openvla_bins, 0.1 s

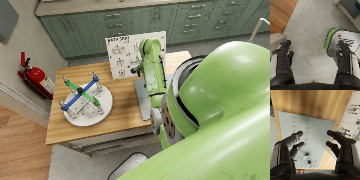R 59 -63 788, -3 47 88, -39 -81 43, 65, tips 18 -40 147, 18 41 146, -18 41 147, -18 -41 147. L -444 705 623, 0 54 84, 67 -62 40, 126, tips 18 74 147, 18 -74 147, -18 -74 147, -18 74 147. Base. Head -40 57. Camera 1640, 0 -54 -84

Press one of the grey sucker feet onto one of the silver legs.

148 128 134 128 131 132 133 128 128 128 128 128 128 128 128 128 128 128 128 128 128 128 128 128 128 255 128 128 128 128 128 128 128 128 128 128 128 128 128 128 128 128 128
